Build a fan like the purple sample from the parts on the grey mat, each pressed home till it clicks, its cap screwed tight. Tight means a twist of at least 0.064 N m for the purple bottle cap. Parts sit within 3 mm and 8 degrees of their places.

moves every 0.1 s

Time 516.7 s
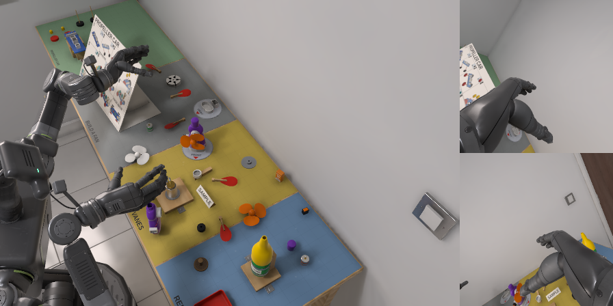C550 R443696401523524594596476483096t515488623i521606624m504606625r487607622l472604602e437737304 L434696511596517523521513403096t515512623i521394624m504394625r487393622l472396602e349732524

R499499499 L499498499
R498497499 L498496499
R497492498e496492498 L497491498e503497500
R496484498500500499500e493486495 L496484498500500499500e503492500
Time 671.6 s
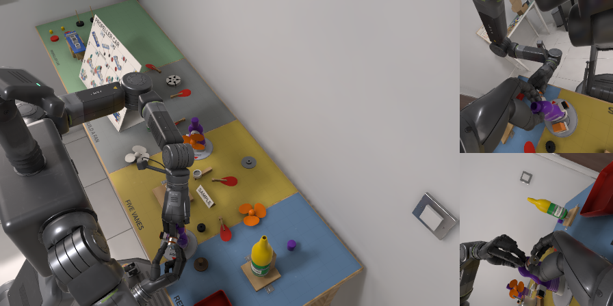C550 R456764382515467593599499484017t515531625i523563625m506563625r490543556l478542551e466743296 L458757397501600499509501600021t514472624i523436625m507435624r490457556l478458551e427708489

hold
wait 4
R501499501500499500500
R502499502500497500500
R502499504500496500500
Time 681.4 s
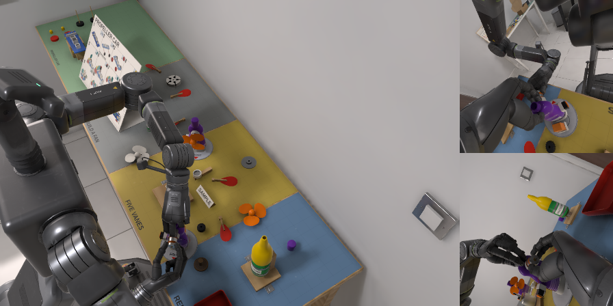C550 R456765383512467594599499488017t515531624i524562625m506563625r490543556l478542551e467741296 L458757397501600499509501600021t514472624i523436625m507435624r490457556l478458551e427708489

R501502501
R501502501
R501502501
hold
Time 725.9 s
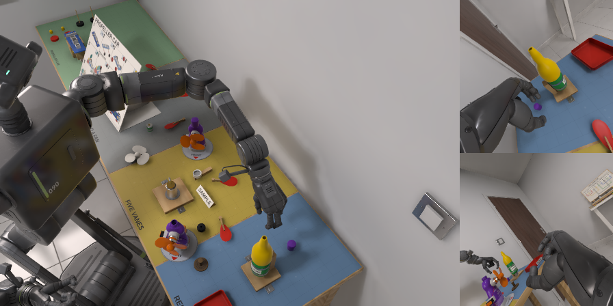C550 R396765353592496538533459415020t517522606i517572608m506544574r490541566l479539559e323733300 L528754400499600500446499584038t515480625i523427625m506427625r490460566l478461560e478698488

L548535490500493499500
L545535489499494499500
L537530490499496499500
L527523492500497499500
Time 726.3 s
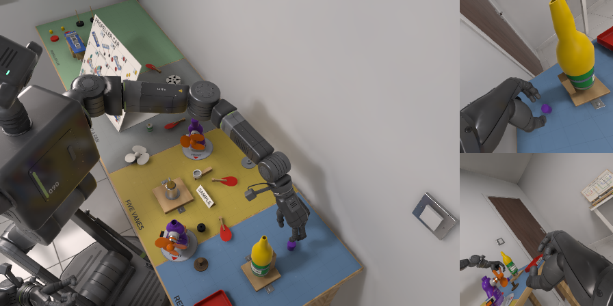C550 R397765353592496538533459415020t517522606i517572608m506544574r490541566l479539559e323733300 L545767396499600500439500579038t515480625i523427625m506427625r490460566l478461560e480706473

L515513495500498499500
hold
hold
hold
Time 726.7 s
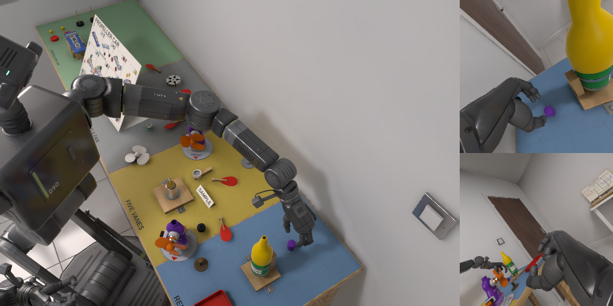C550 R397765353592496538533459415020t517522606i517572608m506544574r490541566l479539559e323733300 L548771395500600500438500578038t515480625i523427625m506427625r490460566l478461560e480708468

hold
hold
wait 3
L499499500
hold
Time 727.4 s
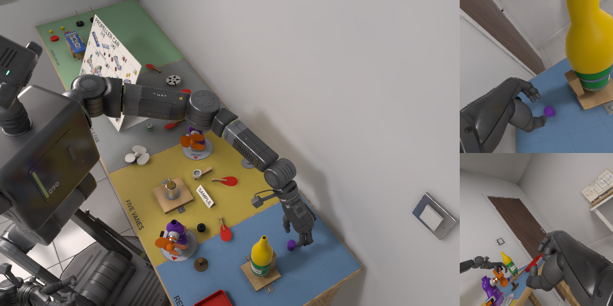C550 R397765353592496538533459415020t517522606i517572608m506544574r490541566l479539559e323733300 L548771395500600500438500578038t515480625i523427625m506427625r490460566l478461560e480708468

hold
hold
L500505500
L500511500
L499520500
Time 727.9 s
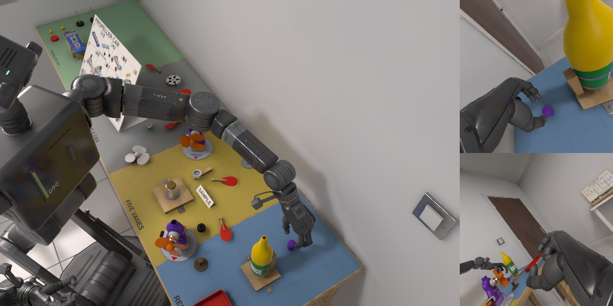C550 R397765353592496538533459415020t517522606i517572608m506544574r490541566l479539559e323733300 L548773395500600500438500578038t515480625i523427625m506427625r490460566l478461560e479709467

L500523500e498509492
L500524500
L500520501
L500515501
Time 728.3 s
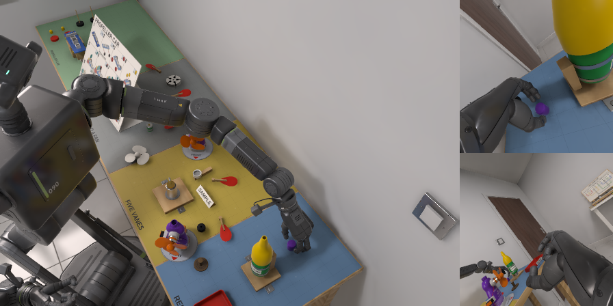C550 R397765353592496538533459415020t517522606i517572608m506544574r490541566l479539559e323733300 L548782395500600500438500578038t515480625i523427625m506427625r490460566l478461560e478713464

L499510500
L500505500
hold
hold
L500499501
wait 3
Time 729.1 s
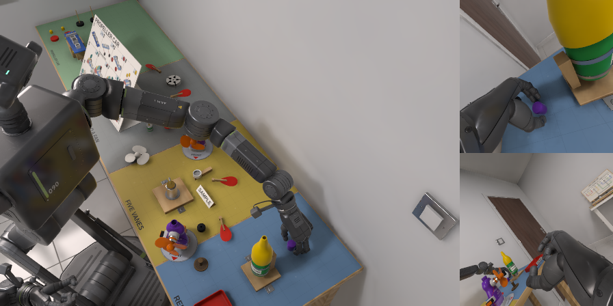C550 R397765353592496538533459415020t517522606i517572608m506544574r490541566l479539559e323733300 L548784395500600500438500578038t515480625i523427625m506427625r490460566l478461560e478715463

Lt500493499i500504500m500505500
hold
Lt500494500i500504500m500505500
Lt500497500i500504500m500505500
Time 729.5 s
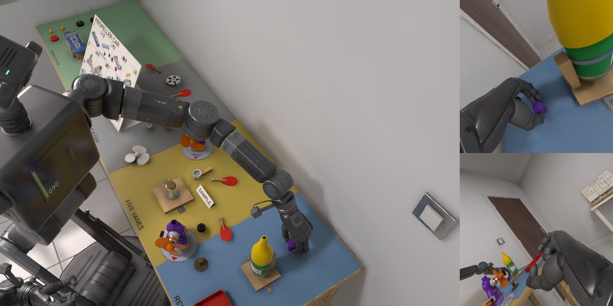C550 R397765353592496538533459415020t517522606i517572608m506544574r490541566l479539559e323733300 L548784395500600500438500578026t515473624i523432625m506432625r490460566l478461560e478715463

Lt500497500i500504500m500505500
Lt500496500i500504500m500505500
Lt500501500i500504500m500499500
Li500504501
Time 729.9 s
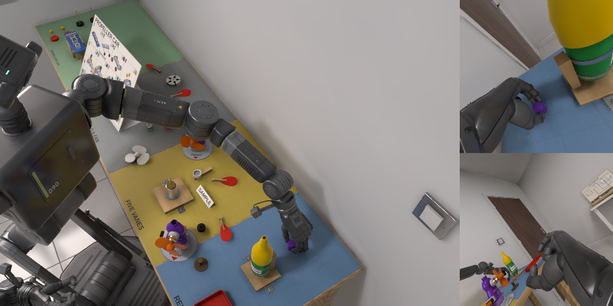C550 R397765353592496538533459415020t517522606i517572608m506544574r490541566l479539559e323733300 L548784395500600500438500578024t515474625i524436625m506434626r490460566l478461560e478715463

Lt501495499i500501500m500503499
Lt501486497i499502499m500507498r500499498l501500498
Li499502498r500500497
Lt501487497i499505498m500507498r500500497l501499497
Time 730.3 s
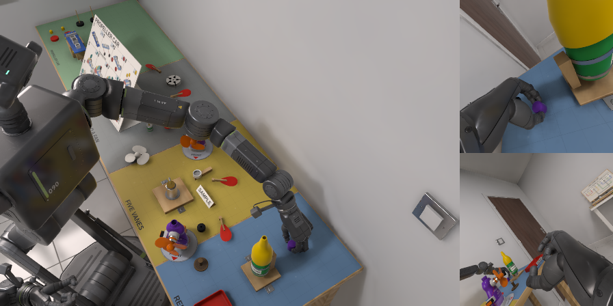C550 R397765353592496538533459415020t517522606i517572608m506544574r490541566l479539559e323733300 L548784395500600500438500578021t515471624i523436625m506435625r490460564l479461558e478715463

L500498500t501487496m500508497r500500497
L500495500r500500497l501500498
L500488501t501487496i499506498m499508497r500500497l500500498
L500479501t501486496l500500498
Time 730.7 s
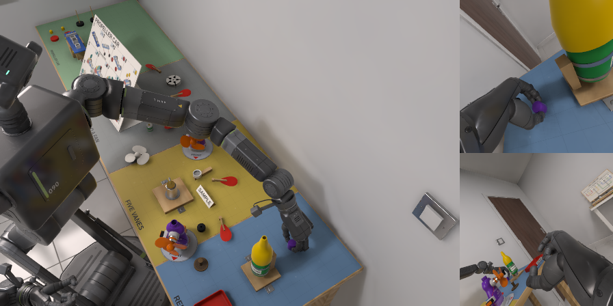C550 R397765353592496538533459415020t517522606i517572608m506544574r490541566l479539559e323733300 L548781395500600500438500578020t515471624i523436625m506435625r490460560l479460555e478714464

L500473501m499509497r500499497l500500498
L500474500l500499498
L500481501t501485496r500499498l500499498
L500490500r500499498l500499498
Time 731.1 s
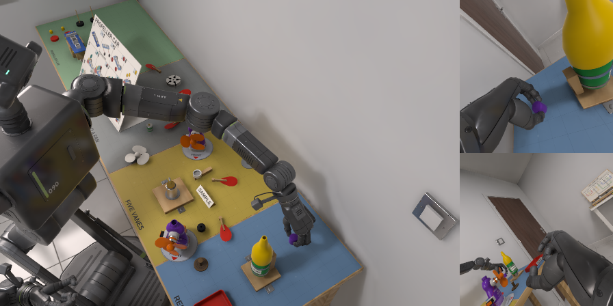C550 R397765353592496538533459415020t517522606i517572608m506544574r490541566l479539559e323733300 L548773395500600500438500578020t515471624i523436625m506435625r490459557l478459553e479709467

Li499507499l500499498
Lt500484495i499507498r500499499
Lm500509496r499498499
hold
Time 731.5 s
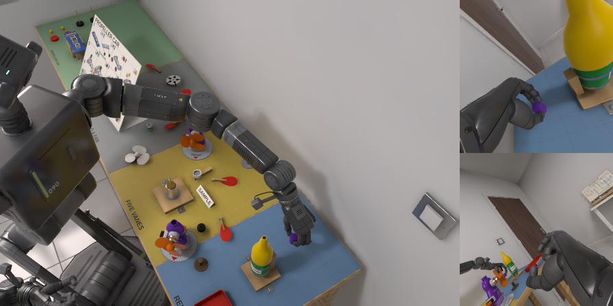C550 R397765353592496538533459415020t517522606i517572608m506544574r490541566l479539559e323733300 L548773395500600500438500578020t515471624i523436625m506435625r490457556l478458551e479709467

Lt501483495m500510496
hold
Li499507498
Lt501482495
hold
L499497501
L496489501500499500500
L492478501500498500500
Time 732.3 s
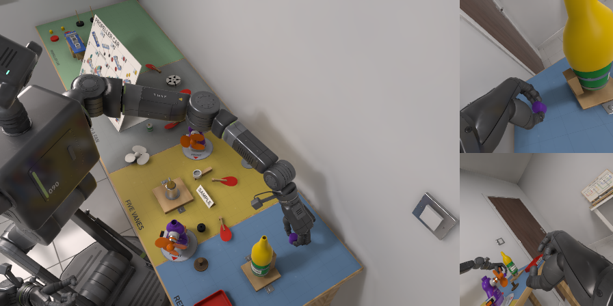C550 R397765353592496538533459415020t517522606i517572608m506544574r490541566l479539559e323733300 L548772395500600500438500578020t515471624i523436625m506435625r489457556l478458551e480708468

L485464501500496500500e503476521
L477455501500495500500e502470526
L470450501500493501500e500468528
L464452501500492501500e498472527
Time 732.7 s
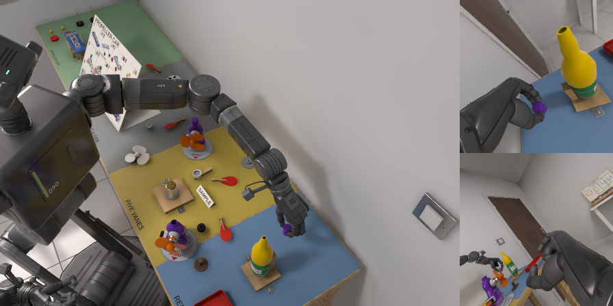C550 R397765353592496538533459415020t517522606i517572608m506544574r490541566l479539559e323733300 L540756395500600500433500574020t515471624i523436625m506435625r489457556l478458551e480699477

L460457501500491501500e497475524
L456461501500490500500
L453466501500489501500
L450470501500488501500
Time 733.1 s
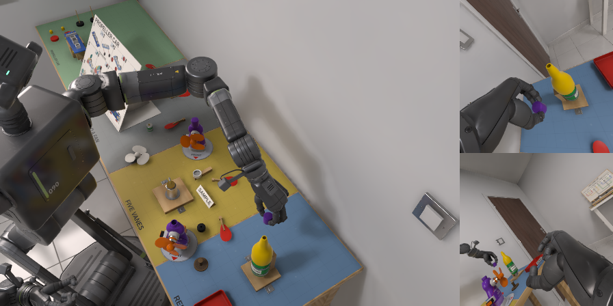C550 R396765353592496538533459415020t517522606i517572608m506544574r490541566l479539559e323733300 L524741395501600500424500565020t515471624i523436625m506435625r489457556l478458551e479690486

L447475501500488501500
L445480500500487501500e498485504
L444485500500487501500
L443490500501487501500
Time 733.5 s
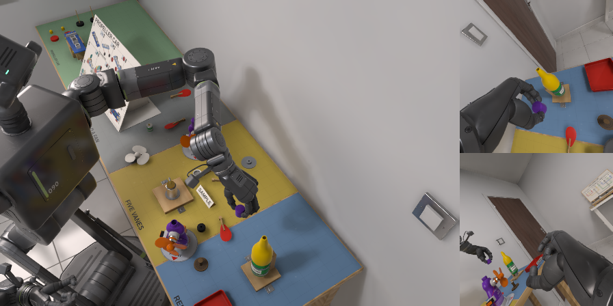C550 R396765353592496538533459415020t517522606i517572608m506544574r490541566l479539559e323733300 L504733396500600499414501551020t515471624i523436625m506435625r489457556l478458551e478685489

L442495500501487501500
L442499500501487501500
L442504500500487501500e506496476
L443509501500487501500e506497469
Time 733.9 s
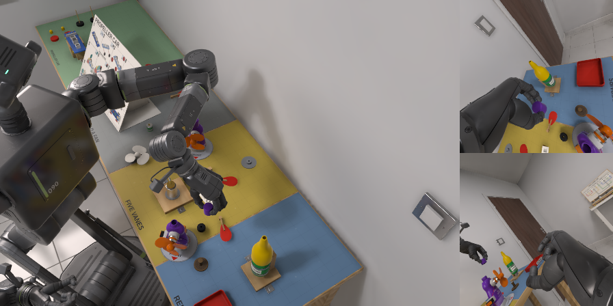C550 R396765353592496538533459415020t517522606i517572608m506544574r490541566l479539559e323733300 L482732396500600499407501536020t515471624i523436625m506435625r489457556l478458551e479683483

L444517501501487501500e507501462
L449521500501488501500e506505457
L459524499501490501500e504504459
L472521500501493501500e502500469
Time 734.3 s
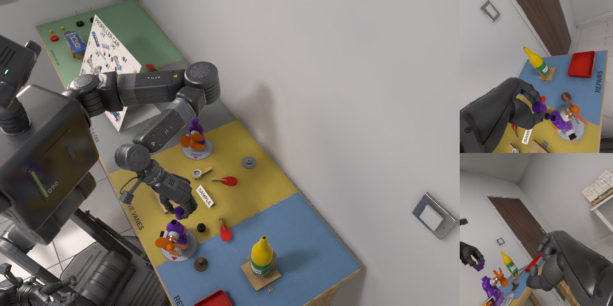C550 R396765353592496538533459415020t517522606i517572608m506544574r490541566l479539559e323733300 L462740397500600500402500521020t515471624i523436625m506435625r489457556l478458551e481684468

L486512500500496501500e499497481
L495506501
Lt500483494
hold
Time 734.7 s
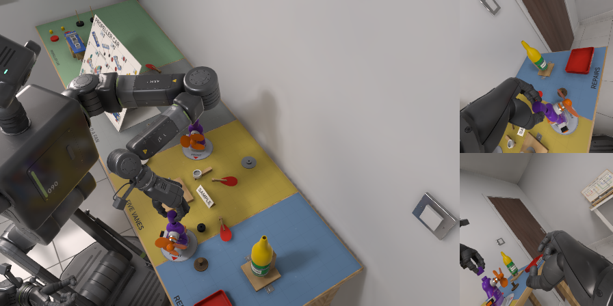C550 R396765353592496538533459415020t517522606i517572608m506544574r490541566l479539559e323733300 L458743397500600500401500517020t515471624i523436625m506435625r489457556l478458551e481683463

hold
hold
hold
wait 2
L502500501
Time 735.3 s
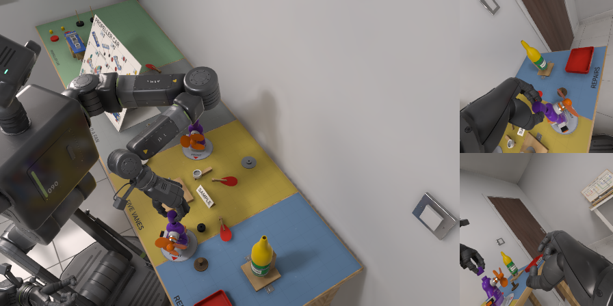C550 R396765353592496538533459415020t517522606i517572608m506544574r490541566l479539559e323733300 L458743397500600500402500517020t514471624i523436625m506435625r489457556l478458551e481683463

hold
hold
hold
L501502501
L501505501
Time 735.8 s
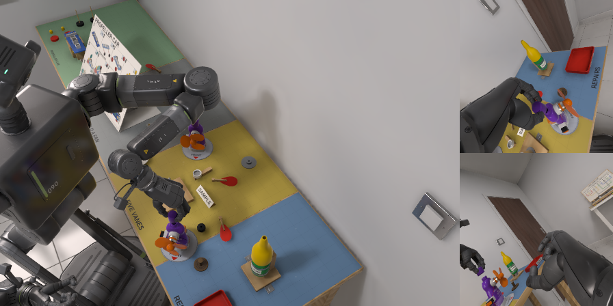C550 R396765353592496538533459415020t517522606i517572608m506544574r490541566l479539559e323733300 L459743397500600500402500517020t514471624i523436625m506435625r489457556l478458551e481683464

L502508501
L502510501
L502510501500500501500
L502509501
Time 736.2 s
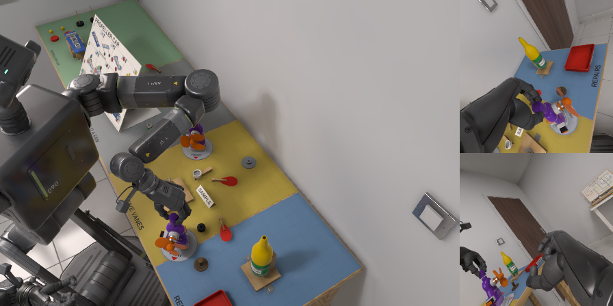C550 R396765353592496538533459415020t517522606i517572608m506544574r490541566l479539559e323733300 L459747397499600500402499517020t514471624i523436625m506435625r489457556l478458551e481686464

L501508501
L501507501
L501506501
L501504501
